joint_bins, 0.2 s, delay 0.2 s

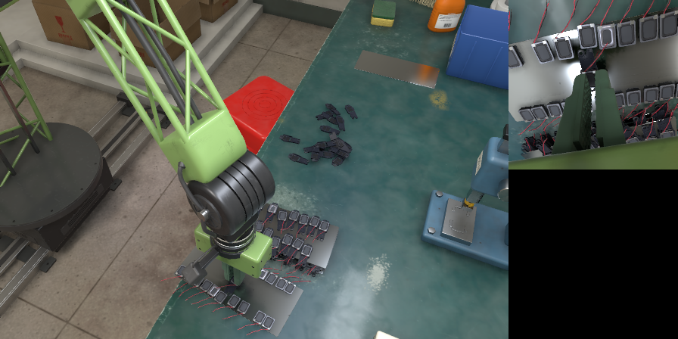R joints 18 65 75 -2 39 -102, 988 -299 8, 0 -2 -100, -100 7 0, 7. Torso joints 694. Base. Camera 1158 -597 695, -27 59 -76, 91 41 0

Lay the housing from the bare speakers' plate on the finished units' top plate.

122 128 132 85 127 168 70 128 128 128 128
